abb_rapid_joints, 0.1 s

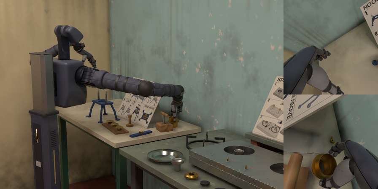R joints 66 71 -76 76 112 -53 -50, 561 -446 819, 0 0 -100, 74 67 0, 71, tips 15 3 125, 24 90 126, 6 90 125, -10 40 66, -21 39 59. L joints 96 68 -63 118 84 -90 39, 480 280 1094, 0 0 -100, -98 18 0, 96, tips 15 12 123, 21 -106 124, 4 -106 125, -13 -107 122, -28 -104 102. Torso joints 616. Base. Camera -1532 -2046 1482, 73 66 -19, 67 -75 -1
T_ROB_R: MoveAbsJ [66.3,70.8,-76.0,75.6,112.3,-52.7,-49.6], vmax, fine, tool0;
T_ROB_R: g_MoveTo 71.4;
T_ROB_R: Set_thumb [15.1,3.3,124.8];
T_ROB_R: Set_index [23.6,89.8,125.6];
T_ROB_R: Set_middle [5.9,89.7,125.4];
T_ROB_R: Set_ring [-10.0,40.1,66.2];
T_ROB_R: Set_little [-21.0,39.0,59.3];
T_ROB_L: MoveAbsJ [95.9,68.0,-62.6,117.7,83.9,-89.6,38.6], vmax, fine, tool0;
T_ROB_L: g_MoveTo 96.0;
T_ROB_L: Set_thumb [15.1,12.0,123.1];
T_ROB_L: Set_index [21.1,-105.7,124.2];
T_ROB_L: Set_middle [4.0,-106.2,125.3];
T_ROB_L: Set_ring [-12.5,-106.9,121.5];
T_ROB_L: Set_little [-28.1,-104.4,102.2];
Set_torso [616.1];
Set_base [0.0,0.0,0.0];

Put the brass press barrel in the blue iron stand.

T_ROB_R: MoveAbsJ [65.9,71.5,-76.0,77.2,112.1,-52.1,-48.8], vmax, fine, tool0;
T_ROB_R: g_MoveTo 70.9;
T_ROB_R: Set_thumb [15.3,3.3,124.8];
T_ROB_R: Set_index [23.6,90.0,125.6];
T_ROB_R: Set_middle [6.0,89.0,125.3];
T_ROB_R: Set_ring [-10.1,40.0,66.3];
T_ROB_R: Set_little [-20.6,39.0,59.2];
